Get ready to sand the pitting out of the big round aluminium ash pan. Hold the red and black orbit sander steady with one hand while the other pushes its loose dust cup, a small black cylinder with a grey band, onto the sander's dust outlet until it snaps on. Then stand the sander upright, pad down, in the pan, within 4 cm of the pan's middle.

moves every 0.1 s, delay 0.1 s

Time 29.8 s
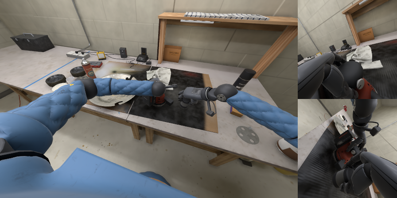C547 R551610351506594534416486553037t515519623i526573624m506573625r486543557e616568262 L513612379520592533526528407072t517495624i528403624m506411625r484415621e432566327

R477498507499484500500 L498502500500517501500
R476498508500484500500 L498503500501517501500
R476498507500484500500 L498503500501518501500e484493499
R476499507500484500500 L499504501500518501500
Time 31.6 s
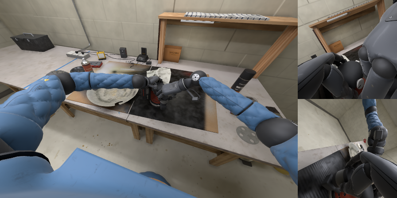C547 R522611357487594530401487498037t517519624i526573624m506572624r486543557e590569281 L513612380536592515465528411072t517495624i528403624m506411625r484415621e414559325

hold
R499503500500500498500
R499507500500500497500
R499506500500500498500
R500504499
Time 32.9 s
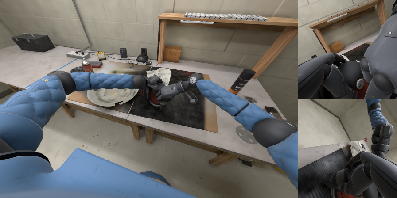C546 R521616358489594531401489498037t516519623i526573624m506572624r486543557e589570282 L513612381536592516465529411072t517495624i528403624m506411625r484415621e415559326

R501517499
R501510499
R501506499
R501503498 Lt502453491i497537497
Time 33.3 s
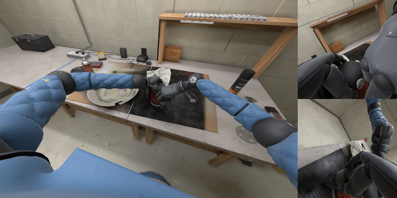C546 R522616358489594531401489498037t516519623i526572624m506572624r486543557e589570282 L513612381536592515466529411071t517495624i528403624m506411625r484415621e415559326

hold
R500503497
hold
hold
R501499497
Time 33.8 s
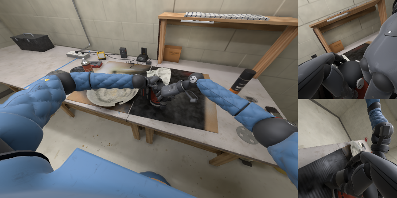C547 R522615358489595530401489498037t516519623i526572624m506572624r486543557e589569281 L513612381536592515466528410071t517495624i528403624m506411625r484415621e415559326

R501495497
hold
R500495497
hold
hold
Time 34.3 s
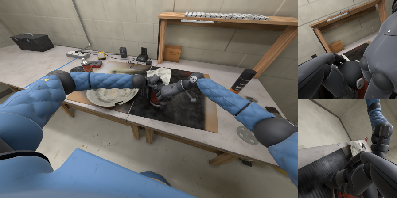C547 R522615357490595530401490498037t516519623i526572624m506572625r486543557e589569281 L513612380536592515466528410071t517495624i528403624m506411625r484415621e415559325

Rt503527493i499487497m500486496
Rt499500500i500499500m500499500
Rt500499500i500501500m500501500
R501496498t500499500i500502500m500502500
Rt500499500i500502500m500502500
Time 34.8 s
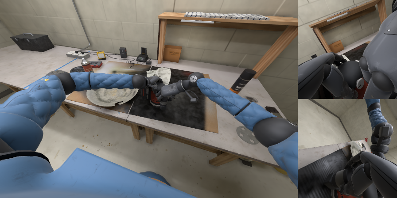C547 R522615357490595530401490498042t516516624i526574624m506574625r486543557e589569281 L513612380536592515466528410071t517495624i528403624m506411625r484415621e415559325

Ri500502500m500502500
Rt501493499i501508500m500507499r500499504
Rt501490499i501513500m500513499r500499505
Rt501491500i501512500r500499505
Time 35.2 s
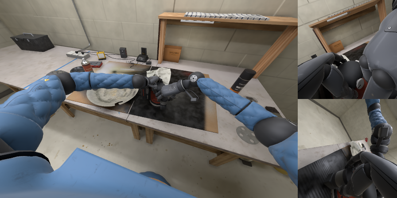C547 R522614357490595530401490498056t516510623i527583625m506582625r487542560e589569281 L513612380536592515466528410071t517495624i528403624m506411625r484415621e415559325

Ri501506500m500505500r500499505
Rt500499500i500499500r500499505
Ri500498500
R505491492t500501500 L499503499
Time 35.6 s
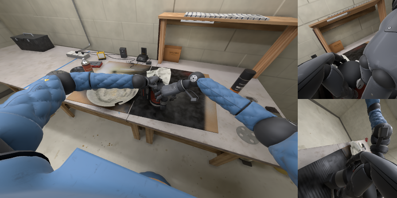C547 R522614357490595530401490498065t517506623i527588625m506587624r487541565e589569281 L513612380536592515465528410071t517495624i528403624m506411625r484415621e415559325

R516478482 L499500500
R530473478500501500500e536489485 L498498500
R540478481500503502500e537491480
R541484489499508504500 L499498500
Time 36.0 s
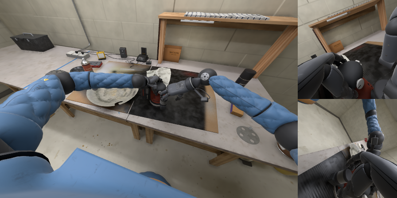C547 R533605350489595530401489500064t517506623i527587625m506587625r487541566e603565274 L513612380536592515465528410071t517495624i528403624m506411625r484415621e414558325

R537488497498513506500
R534491502498515508500 L498486500
R533492504499516508500 L496465501500500501500e498477504
R533492504499516508500 L491446504500500501500e492466503
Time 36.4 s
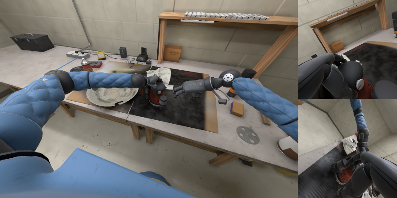C547 R548601350486594530404480519064t517506623i527587625m506587625r487541566e611565267 L512610380535593514465527410071t515495624i528403624m506411625r484415621e414558325

R533490502499516508500 L482441505t505451490i497535498m500517497e485466499
R533491502498516508500 L469452507e479475494
R533492503498516508500 L458469511e473482489
R525493503499512506500 L452484514e471488486
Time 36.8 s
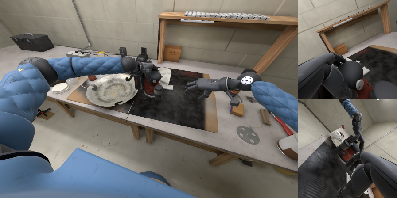C547 R564597353482593532417468545064t517506623i527587625m506587625r487541566e620566257 L499590385535592515465527410071t515495624i528403624m506411625r484415621e402545322

R511497500500506503500 L450493515e474492486
L451494515e477493486
L451494514e479493486
L451494513e482494487
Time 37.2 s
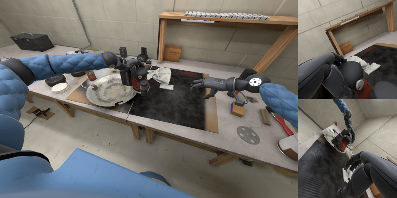C547 R567596353481592533420466550064t517506623i527587625m506587625r487541566e622566255 L477589391535592515465527410071t515495624i528403624m506411625r484415621e390542314

L451495513500499502500e485496488
L452498513e489497491
L453504513499500502500e492501493
L454509513e495505496
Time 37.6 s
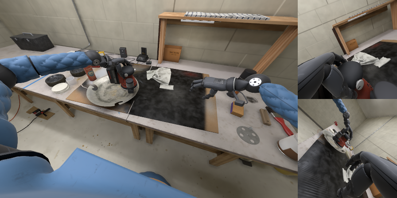C547 R567596353481592533420466550064t517506623i527587625m506587625r487541566e622566255 L458591398535593515466527410071t515495624i528403624m506411625r484415621e384541309

L455510512500500502500e495508495
L456512511e498511498
L459513511e502513502
L466511509e504512504
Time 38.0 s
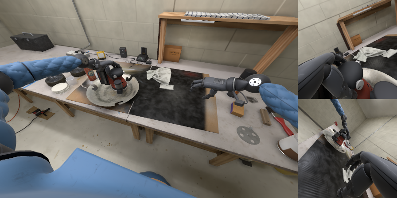C547 R567596353481592533420466550064t517506623i527587625m506587625r487541566e622566255 L437599404534593514466526410071t515495624i528403624m506411625r484415621e381545306

L477506506e504509503
L488499503e504505503
Le504501505
L500493498
